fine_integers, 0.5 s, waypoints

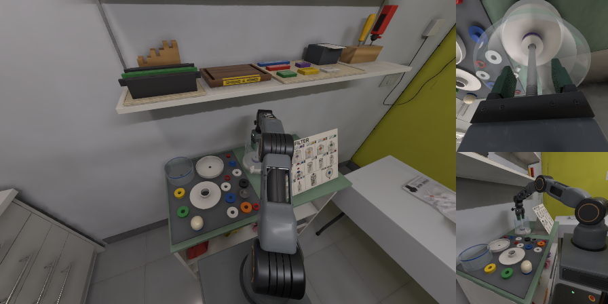R 604 -264 165, 0 1 -100, -1 -100 -1, 65. Base. Camera 18 139 744, 69 -25 -68, -33 -94 0
60385,-26350,16473,-31359,146,47,6466,0,0,0

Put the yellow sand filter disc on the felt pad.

60390,-26352,20016,-31350,161,66,7266,17,0,1
